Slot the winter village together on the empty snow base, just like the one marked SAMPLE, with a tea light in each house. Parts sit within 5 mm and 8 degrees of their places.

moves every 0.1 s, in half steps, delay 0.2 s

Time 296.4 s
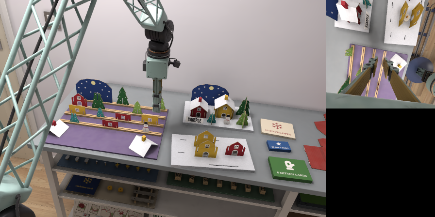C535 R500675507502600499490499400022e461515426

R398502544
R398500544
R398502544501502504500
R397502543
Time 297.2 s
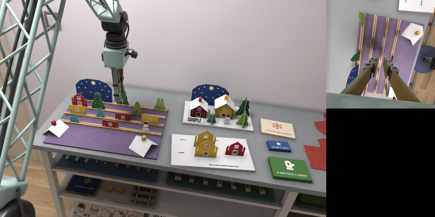C535 R456676525501600499488499401022e438516436

R398502544
R397502543501502502500
R397502543
R397504543501502504500
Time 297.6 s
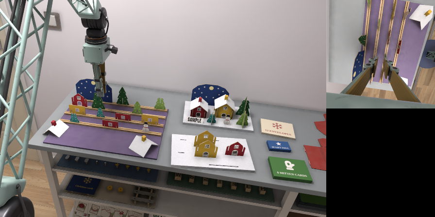C535 R434676534501600499487499401022e426519441

R401504542
R413508538502502503500
R432514529
R460522517
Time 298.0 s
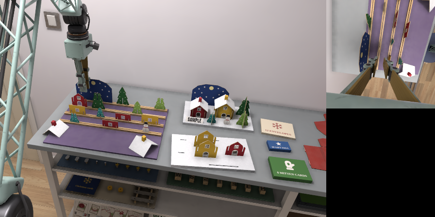C535 R413677543501600499485499401022e415524447

R485524506
R498518501
hold
hold
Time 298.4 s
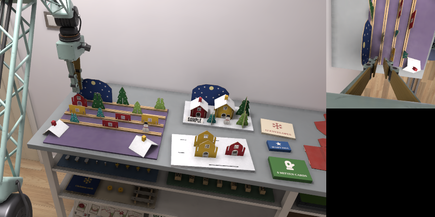C535 R405681547501600499485499401022e409528451

hold
hold
hold
hold
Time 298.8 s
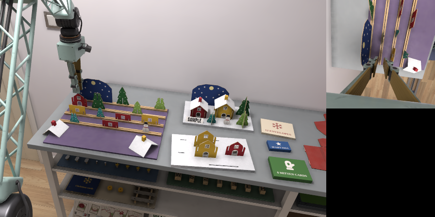C535 R406681546500600500485500401022e410528451

R498514501
R498528501
R498542501
R500542500
R500536500
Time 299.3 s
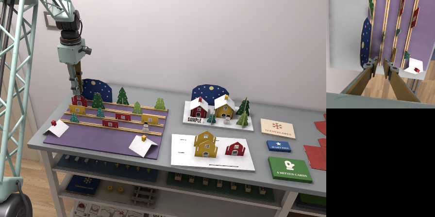C535 R405685547500600500485500401022e410529452

R500528500
R500512500
hold
hold
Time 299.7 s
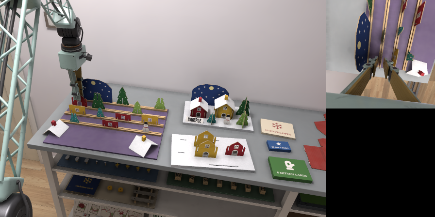C535 R405692547500600500485500401022e410533456

R500498500500500500478
R500500500
hold
hold
hold
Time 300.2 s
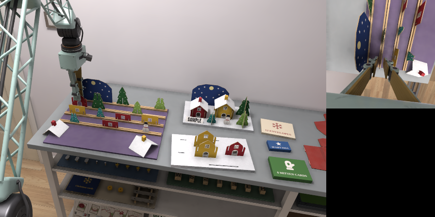C535 R405692547500600500485500401022e410533456

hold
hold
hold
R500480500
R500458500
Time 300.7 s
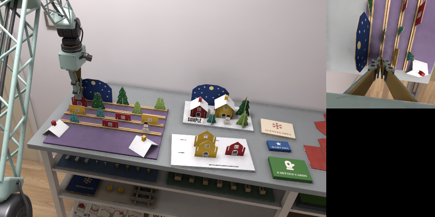C535 R405692547500600500485500401001e410533456

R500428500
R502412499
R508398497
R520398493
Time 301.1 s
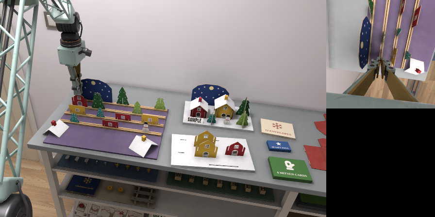C535 R405684547500600500485500401004e410529452

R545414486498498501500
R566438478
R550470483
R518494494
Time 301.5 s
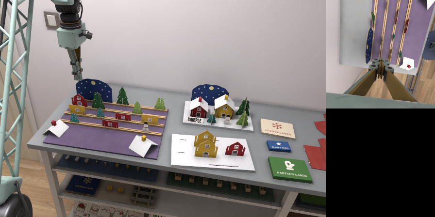C535 R410663545500600501486501401000e413520442

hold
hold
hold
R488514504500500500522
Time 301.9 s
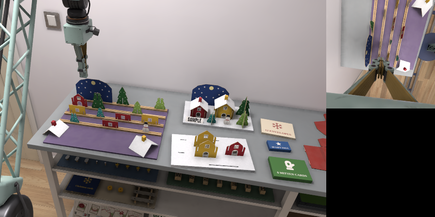C535 R416660543499600500486500401000e416517440

R474530509
R458552514
R452566516
R460572513500502497500
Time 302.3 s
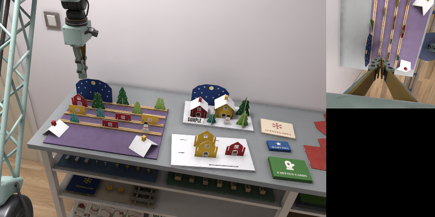C535 R414663544499600500486500401007e415519441

R476568508
R490550503
R498532501
R500514500
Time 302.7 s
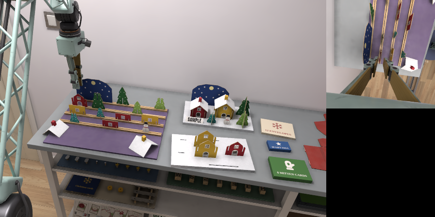C535 R406677546501600499485499401022e410526449

hold
hold
hold
hold
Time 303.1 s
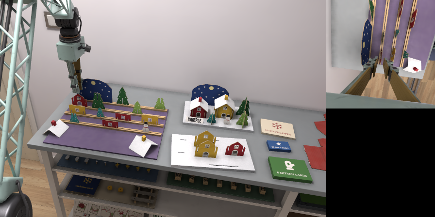C535 R405681547501600500485500401022e410528451

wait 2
R502514499
R503530500
R503542500
R500542500
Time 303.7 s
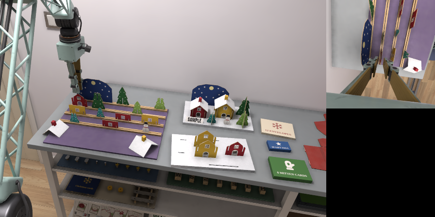C535 R405682547501600500485500401022e410528451

R500536500501498502500
R500528500
R500512500
hold
